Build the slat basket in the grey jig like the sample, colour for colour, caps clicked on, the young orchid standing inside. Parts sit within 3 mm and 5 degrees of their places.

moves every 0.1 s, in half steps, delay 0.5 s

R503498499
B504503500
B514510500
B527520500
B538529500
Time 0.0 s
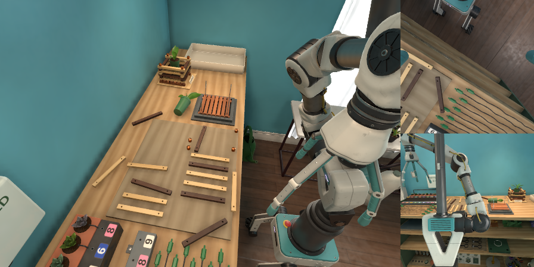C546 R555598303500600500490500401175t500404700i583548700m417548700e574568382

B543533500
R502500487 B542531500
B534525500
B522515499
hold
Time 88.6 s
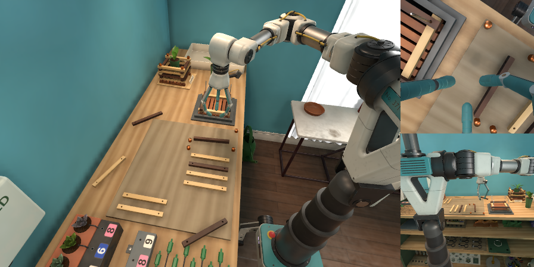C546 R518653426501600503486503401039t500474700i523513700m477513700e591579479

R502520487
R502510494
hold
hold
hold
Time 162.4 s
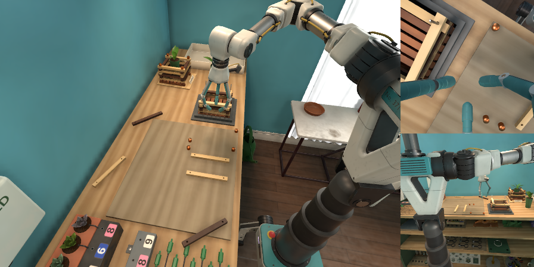C546 R518647430500600505483505402038t500475699i522513699m478513700e593561480

R498560392
R497562414496500499500
R499558441
R501550462497500501500
R501538481
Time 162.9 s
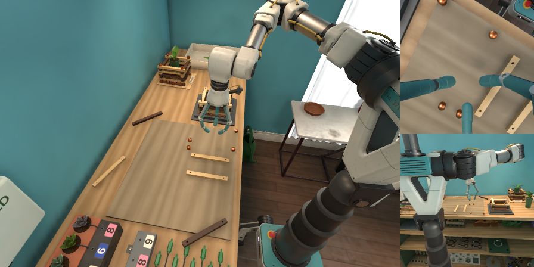C546 R516652404500600503482503402038t500475699i522513699m478513700e573559471

R502526489
R501514496
Re502500501
R501500498
hold
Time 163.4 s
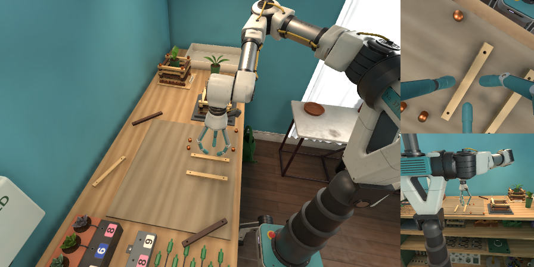C546 R515665387501600501482501402038t500475699i522513699m478513700e559565461

hold
hold
R494510498
R488522497
R486532496
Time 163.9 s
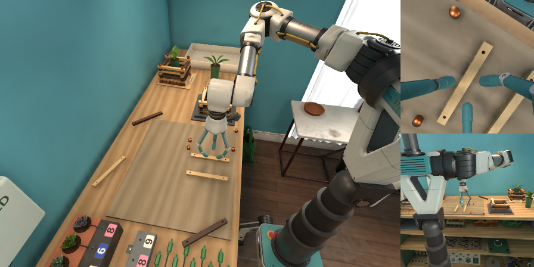C546 R515669386500600500483500402038t500475699i522513699m478513700e558566461

R491534496
R497528498
R500518500
R503510499
hold
hold
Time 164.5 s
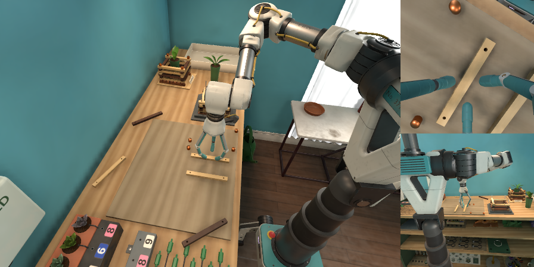C546 R513671386500600500482500402038t500475699i522513699m478513700e557568460

hold
R502500497t500502500i498499500m503498500
Rt500507500i493496500m507496500
Rt500511500i490494500m510494500
Rt500502500i499499500m501499500
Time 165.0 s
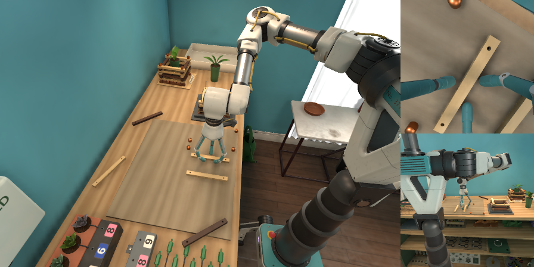C546 R512676386500600500483500402038t500475699i522513699m478513700e556571459

R501488498t500504499i494497498m506496498
R501476498t500504498i495496497m506496497
R502454504t500506499i493496498m507496498
R504436515i497497500
R508416539i498497500m502496500
R510406564t500505498e564450548
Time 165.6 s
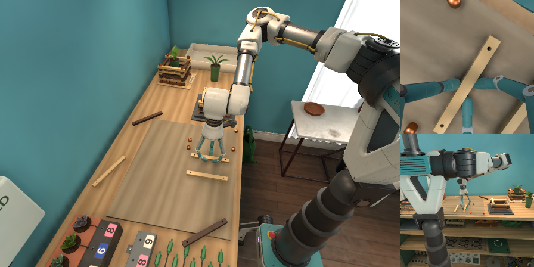C546 R512677386500600500483500402023t500482699i515509700m485509700e556571459

R514408587i497497499m503496499
R516416602503500499500
R519428612
R517436618504500498500
R518444620
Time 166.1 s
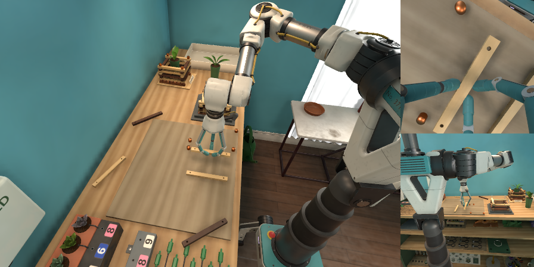C546 R513667388500600500483500402017t500483699i512508699m489508698e559566462

R519450623504500498500e596504543
R520458624e594508536
R519460626e594508532
R521466627504500498500
R520468629
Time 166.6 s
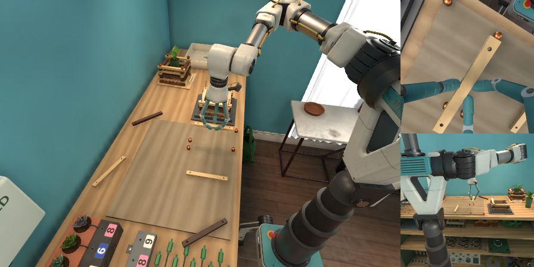C546 R516651410500600501483501402017t500483699i511508699m489508699e578560474

R518474630506500499500
R518478630
R520484632t500504499i499496499m504497498
R520490629
R519498619503500499500
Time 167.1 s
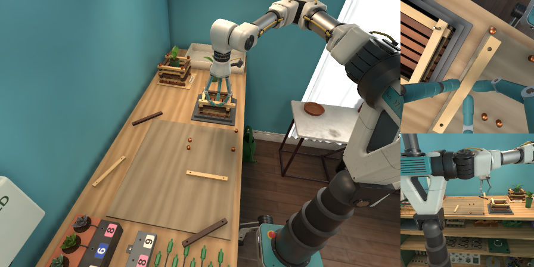C546 R520642437501600502483502402017t500483699i511508699m489508699e598561481

R517504600m502496499
R513510578504500501500
R510516557
R507518533
R504516515503500499500
